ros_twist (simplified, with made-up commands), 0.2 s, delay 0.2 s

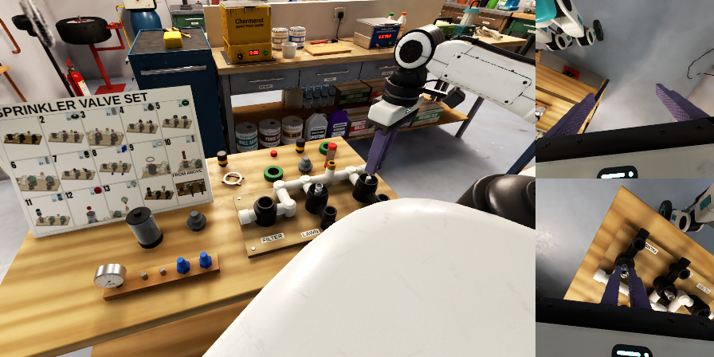R 219 -581 121, 0 0 -100, 17 99 0, 16. L 346 440 338, 0 0 -100, 0 100 0, 128. Base. Head -50 42. Camera 124 -64 489, 48 -57 -67, -77 -64 0

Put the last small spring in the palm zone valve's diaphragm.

right_twist: {linear: {x: 0.004, y: 0.000, z: -0.071}, angular: {x: 0.00, y: 0.00, z: 0.00}}
right_gripper: {position: 0.000}
left_twist: {linear: {x: 0.000, y: 0.000, z: 0.000}, angular: {x: 0.00, y: 0.00, z: 0.00}}
left_gripper: {position: 0.128}
cmd_vel: {linear: {x: 0.000, y: 0.000}, angular: {z: 0.00}}
head: {pan: 0.00, tilt: 0.00}
